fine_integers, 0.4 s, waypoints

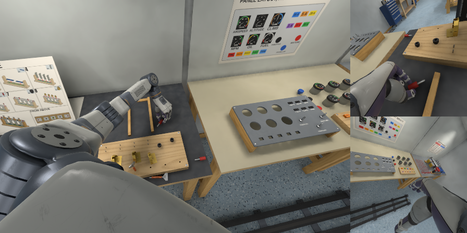R 391 -470 556, 0 0 -100, 100 0 0, 96, tips 15 -12 123, 21 106 124, 4 106 125, -13 107 122, -28 104 102. L 494 386 15, -21 0 -98, -3 100 1, 5, tips 16 -31 125, 16 -59 126, 6 -43 74, -10 -41 66, -22 -39 60. Base. Camera 112 42 699, 51 34 -79, 56 -83 0
39098,-47004,55632,-22225,-22201,-3,9600,1496,-1204,12306,2111,10565,12424,395,10633,12532,-1254,10668,12163,-2813,10436,10223,49428,38558,1511,463,-29303,-45,502,1576,-3101,12496,1603,-5865,12598,606,-4341,7443,-978,-4051,6639,-2160,-3921,6009,0,0,0

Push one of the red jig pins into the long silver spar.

39158,-46953,55646,-22222,-22206,8,9600,1492,-1201,12307,2112,10562,12425,393,10631,12533,-1256,10666,12164,-2814,10434,10224,49362,38479,1277,456,-29272,20,0,1578,-4516,12074,1759,-4702,12194,611,-4354,6976,-974,-4050,6168,-2000,-3924,5537,3,6,3
